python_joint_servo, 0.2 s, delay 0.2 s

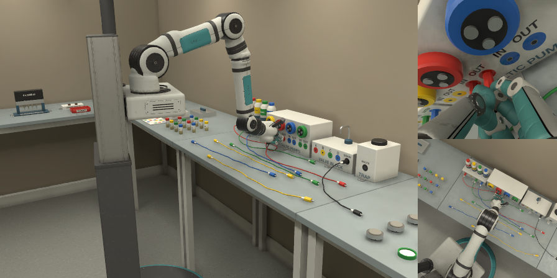R joints -14 65 109 -14 -58 -163, 666 206 59, 80 41 -43, -50 5 -87, 22, tips 0 31 91, 9 8 145, -4 -10 126, 7 -12 109, -11 8 144. Torso joints 767. Base. Camera -125 -1476 578, 25 93 -27, 96 -27 -3
arm.servo_j([-0.245, 1.139, 1.896, -0.247, -1.018, -2.837])
arm.gripper.move(0.022)
arm.move_thumb(0.000, 0.031, 0.091)
arm.move_index(0.009, 0.008, 0.145)
arm.move_middle(-0.004, -0.010, 0.126)
arm.move_ring(0.007, -0.012, 0.109)
arm.move_little(-0.011, 0.008, 0.144)
torso.move(0.767)
base.move(0.000, 0.000, 0.000)

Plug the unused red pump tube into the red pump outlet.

arm.servo_j([-0.246, 1.146, 1.871, -0.243, -1.021, -2.835])
arm.gripper.move(0.031)
arm.move_thumb(0.000, 0.028, 0.100)
arm.move_index(0.007, -0.004, 0.146)
arm.move_middle(-0.013, -0.018, 0.110)
arm.move_ring(0.012, -0.017, 0.093)
arm.move_little(-0.008, -0.001, 0.146)
